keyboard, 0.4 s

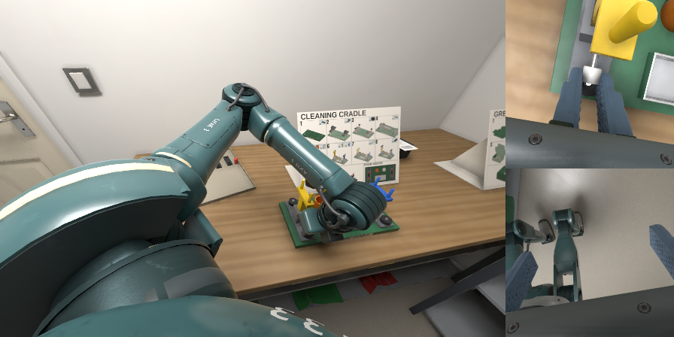R 435 145 -134, 0 100 0, 65 0 -76, 110. L 155 403 267, -8 91 40, 99 1 17, 15. Base. Head 49 37. Camera 466, 0 60 80, 100 0 0

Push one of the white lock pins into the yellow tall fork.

L> a2 w10 x15
